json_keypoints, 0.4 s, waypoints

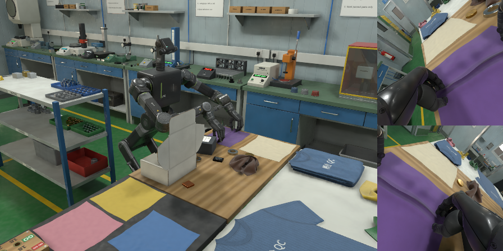R 501 37 836, 0 0 -100, 100 6 0, 23, tips 15 22 125, 21 60 126, 4 61 125, -12 62 122, -28 90 109. L 490 249 836, 1 0 -100, -100 -6 -1, 21, tips 15 -25 125, 21 -60 126, 4 -61 125, -12 -61 122, -28 -63 109. Base. Camera 1577 -1503 1659, -61 70 -36, 75 66 1
{"right": {"points": [500.8, 37.3, 955.6, 479.8, 36.2, 835.5, 522.8, 38.7, 835.7], "thumb": [14.6, 22.3, 125.0], "index": [20.9, 59.5, 125.9], "middle": [4.0, 61.3, 125.4], "ring": [-12.3, 61.8, 121.8], "little": [-27.7, 90.1, 108.9]}, "left": {"points": [489.2, 249.6, 955.6, 469.8, 248.2, 835.4, 510.6, 250.7, 835.7], "thumb": [14.9, -24.7, 124.9], "index": [21.2, -59.8, 126.0], "middle": [4.2, -61.3, 125.4], "ring": [-12.3, -61.2, 121.7], "little": [-27.5, -63.0, 109.2]}, "base": [0.0, 0.0, 0.000]}

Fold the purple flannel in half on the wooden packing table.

{"right": {"points": [500.5, 36.7, 951.9, 488.8, 35.6, 831.8, 513.4, 37.0, 832.0], "thumb": [14.8, 32.9, 124.1], "index": [21.0, 48.7, 125.2], "middle": [4.0, 53.3, 125.5], "ring": [-12.2, 52.8, 121.9], "little": [-27.6, 90.3, 109.0]}, "left": {"points": [488.9, 249.7, 951.8, 478.3, 249.0, 831.7, 500.8, 250.4, 831.8], "thumb": [15.0, -35.0, 125.0], "index": [21.3, -49.1, 125.4], "middle": [4.3, -53.5, 125.5], "ring": [-12.3, -53.2, 121.8], "little": [-27.6, -54.9, 109.3]}, "base": [0.0, 0.1, 0.000]}
